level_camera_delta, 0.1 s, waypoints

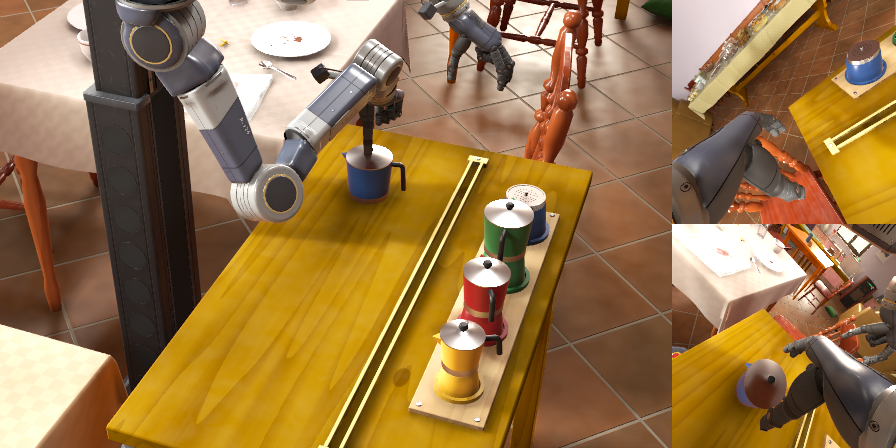R 68 1025 1705, -1 100 0, 13 0 99, 96, tips 15 -12 123, 24 106 124, 6 107 125, -10 40 66, -22 39 59. L 283 997 1876, 1 100 0, -93 0 36, 87, tips 15 4 124, 24 -98 125, 6 -98 125, -10 -41 66, -22 -39 59. Base. Camera 1159, 0 59 81, 100 0 0

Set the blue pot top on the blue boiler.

R495508505500482500500t500500500i500500500m500500500r500499500l500500500 L500500500500500500501t499502500m500500500r500500499l500500499 B500499500
